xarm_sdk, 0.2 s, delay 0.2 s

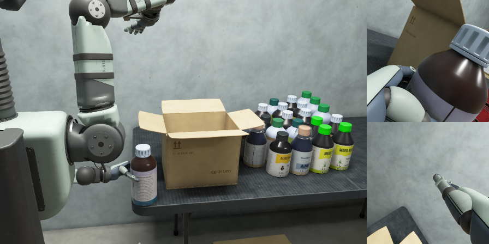R 445 -314 577, 20 6 -98, 94 25 21, 24, tips 46 88 62, 22 121 81, 3 128 88, -15 121 82. L 366 -301 119, -37 -91 -18, -93 38 0, 81, tips 13 8 104, 17 -92 101, 3 -92 104, -11 -91 102. Camera -624 -305 729, 91 -14 -38, -15 -99 1
right.set_servo_cartesian([445.4, -313.9, 576.9, 167.9, -0.2, 105.1])
right.set_gripper_position(253)
right.move_thumb(46.5, 87.5, 62.4)
right.move_index(22.4, 120.7, 81.4)
right.move_middle(3.2, 127.6, 87.5)
right.move_ring(-14.8, 121.5, 82.1)
left.set_servo_cartesian([366.1, -301.4, 118.9, -178.4, -79.7, -113.8])
left.set_gripper_position(850)
left.move_thumb(13.1, 8.1, 103.8)
left.move_index(17.2, -91.8, 101.4)
left.move_middle(2.9, -91.8, 104.0)
left.move_ring(-10.5, -90.8, 101.6)

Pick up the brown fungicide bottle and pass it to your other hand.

right.set_servo_cartesian([445.8, -314.2, 576.8, 167.9, -0.2, 105.1])
right.set_gripper_position(530)
right.move_thumb(57.9, 33.9, 94.3)
right.move_index(18.8, 98.1, 99.8)
right.move_middle(3.2, 108.4, 100.3)
right.move_ring(-12.3, 108.8, 92.8)
left.set_servo_cartesian([367.1, -302.2, 118.8, -179.4, -79.7, -112.8])
left.set_gripper_position(767)
left.move_thumb(14.6, -35.6, 102.5)
left.move_index(16.7, -72.0, 105.0)
left.move_middle(3.2, -75.1, 105.0)
left.move_ring(-10.2, -83.0, 103.4)
